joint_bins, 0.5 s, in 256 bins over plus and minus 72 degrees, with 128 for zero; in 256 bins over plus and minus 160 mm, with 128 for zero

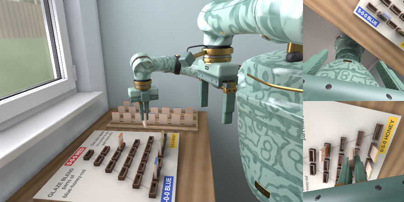R joints 117 74 -93 120 -123 121 96, 431 -352 144, 0 -1 -100, -100 2 0, 7. L joints 140 11 -86 109 -87 107 -120, 328 -14 275, 0 0 -100, -7 -100 0, 110. Torso joints 229. Base. Camera 611 428 466, -25 -92 -31, -96 28 -4

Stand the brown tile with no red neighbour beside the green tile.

110 101 136 126 125 118 187 1 128 128 128 128 128 128 128 255 128 128 128 128
